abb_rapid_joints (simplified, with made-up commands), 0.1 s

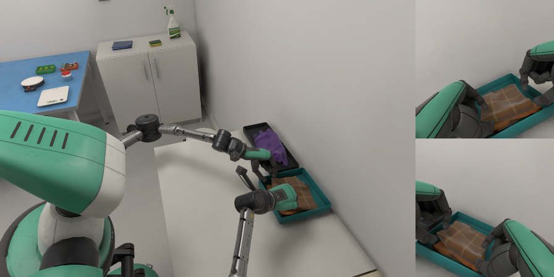R joints 103 29 -79 92 41 -57 75, 709 15 85, 27 34 -90, 96 2 29, 11, tips 15 29 124, 15 65 125, 6 44 74, -10 40 66, -22 39 60. L joints 98 49 -73 98 52 -48 59, 712 121 83, 27 -35 -90, -95 3 -30, 11, tips 15 -28 124, 15 -65 125, 6 -44 74, -10 -40 66, -22 -39 60. Torso joints 87. Base. Camera 374 -477 802, 16 76 -63, 97 -24 -5
T_ROB_R: MoveAbsJ [102.9,29.5,-78.8,92.1,41.1,-56.8,74.9], v10, fine, tool0;
T_ROB_R: g_MoveTo 11.0;
T_ROB_R: Set_thumb [15.1,28.5,124.2];
T_ROB_R: Set_index [15.0,65.3,125.4];
T_ROB_R: Set_middle [6.2,43.7,74.1];
T_ROB_R: Set_ring [-9.9,40.3,66.2];
T_ROB_R: Set_little [-21.5,39.0,59.8];
T_ROB_L: MoveAbsJ [98.0,49.3,-73.1,98.3,51.9,-48.0,59.3], v10, fine, tool0;
T_ROB_L: g_MoveTo 10.9;
T_ROB_L: Set_thumb [15.0,-28.4,124.0];
T_ROB_L: Set_index [15.4,-65.1,125.3];
T_ROB_L: Set_middle [6.3,-43.6,74.1];
T_ROB_L: Set_ring [-10.1,-40.2,66.3];
T_ROB_L: Set_little [-21.6,-39.2,59.7];
Set_torso [86.7];
Set_base [0.0,0.0,0.0];

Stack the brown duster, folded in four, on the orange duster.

T_ROB_R: MoveAbsJ [104.7,30.7,-78.1,92.3,45.7,-57.5,69.6], v100, fine, tool0;
T_ROB_R: g_MoveTo 18.9;
T_ROB_R: Set_thumb [15.1,23.1,124.2];
T_ROB_R: Set_index [15.0,70.8,125.4];
T_ROB_R: Set_middle [6.2,43.8,73.5];
T_ROB_R: Set_ring [-9.9,40.2,65.7];
T_ROB_R: Set_little [-21.4,39.1,59.8];
T_ROB_L: MoveAbsJ [100.3,50.0,-72.7,97.4,57.1,-49.7,52.8], v100, fine, tool0;
T_ROB_L: g_MoveTo 18.8;
T_ROB_L: Set_thumb [15.1,-23.1,124.0];
T_ROB_L: Set_index [15.3,-70.5,125.3];
T_ROB_L: Set_middle [6.6,-43.5,74.1];
T_ROB_L: Set_ring [-10.4,-40.7,65.6];
T_ROB_L: Set_little [-21.4,-39.3,59.7];
Set_base [0.1,-0.2,0.0];
